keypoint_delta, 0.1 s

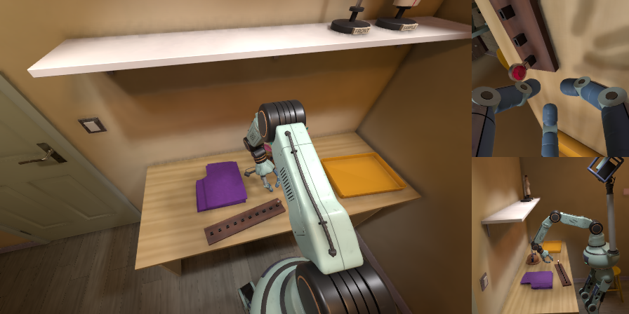R 182 755 459, 41 78 -47, 43 29 85, 26, tips 0 -21 147, 19 10 146, -18 10 146. Base. Camera 834, 0 76 66, 100 0 0

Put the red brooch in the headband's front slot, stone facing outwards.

R511497496467509497482509499t500500500i500500500m500500500
